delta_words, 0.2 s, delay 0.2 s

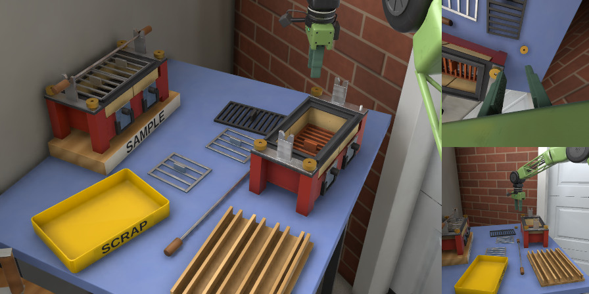R 234 641 1153, 0 100 0, 0 0 100, 38. Base. Camera 797, 1 60 80, 100 -1 0

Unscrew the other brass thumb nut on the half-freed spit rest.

R right 1 up 8 near 23 cw 34 B500500500
